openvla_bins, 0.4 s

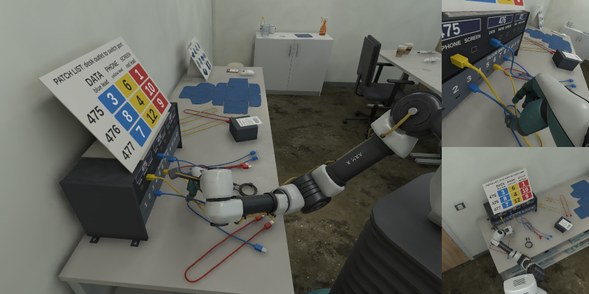R -101 145 783, -39 69 61, -2 -67 74, 14, tips 15 27 124, 15 67 125, 6 44 74, -10 40 66, -21 39 59. Base. Camera 683, 0 -81 -58

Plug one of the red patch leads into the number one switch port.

126 129 130 128 128 128 38 128 128 128 128 128 128 128 128 128 128 128 128 128 128 128 122 137 125
